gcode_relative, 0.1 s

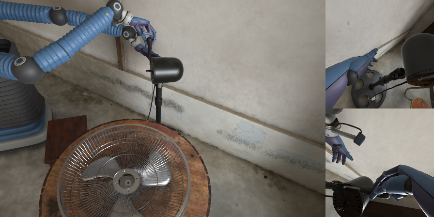R 1035 -423 964, 30 -52 -80, 92 36 11, 17, tips 16 26 144, 23 55 142, 5 60 142, -9 36 58. L 1045 -358 763, -11 -87 -49, -88 -15 45, 5, tips 62 -120 84, 26 -137 132, -5 -143 138, -21 -132 135. Camera 765 -1476 1616, 23 65 -73, 96 -29 5

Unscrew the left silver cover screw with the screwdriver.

T1 G91 G1 X-1.1 Y0.4 Z-0.2 A-0.2 B-0.6 C-0.1 S1.8
T1 M100 (thumb) -1.7 -0.3 -0.3
T2 G91 G1 X0.2 Y-0.3 Z-0.2 A0.0 B0.0 C0.0 S5.1
